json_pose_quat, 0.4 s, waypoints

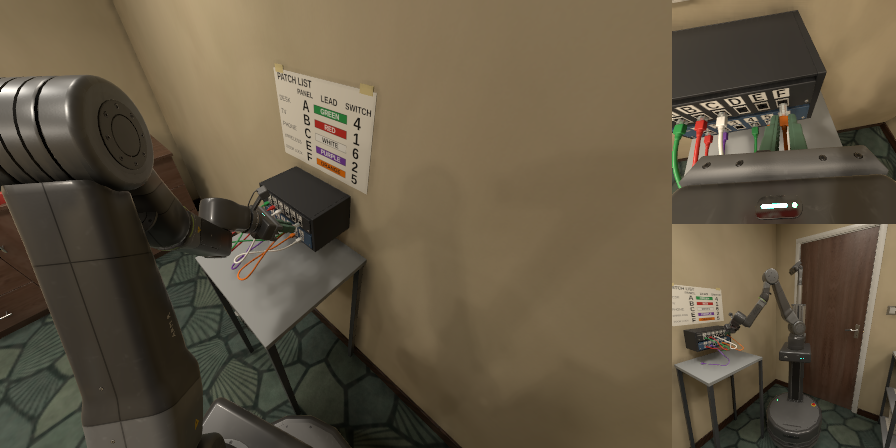R 209 -544 199, -36 -69 -63, -88 47 0, 12. Base. Head -67 42. Camera -138 -80 718, 29 -69 -67, -92 -38 0
{"arm": {"position": [0.209, -0.544, 0.199], "rotation": [0.367, 0.465, -0.774, 0.223], "gripper": 0.012}, "base": [0.000, 0.000, 0.000], "head": [-1.177, 0.732]}

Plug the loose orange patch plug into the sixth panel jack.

{"arm": {"position": [0.208, -0.548, 0.198], "gripper": 0.006}}
